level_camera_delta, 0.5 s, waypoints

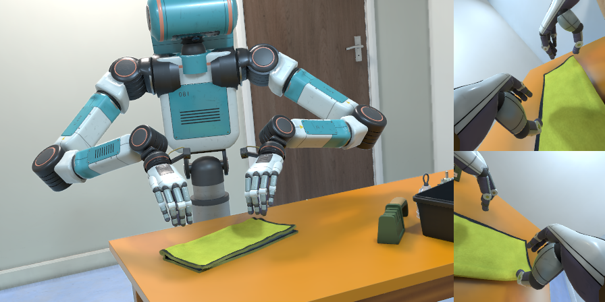R -142 428 1404, 12 97 -22, 35 -25 -90, 50, tips 15 15 122, 21 80 123, 4 80 122, -13 81 119, -28 82 106. L 30 431 1437, -8 94 -33, 37 34 87, 50, tips 15 -15 122, 21 -80 123, 4 -80 123, -12 -81 120, -28 -82 106. Camera 507, -2 20 98, 100 10 0

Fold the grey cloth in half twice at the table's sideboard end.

R543518538520555504499t500500500r500500500l500500500 L478517465522563483501t500500500i500500499m500499500l500500500
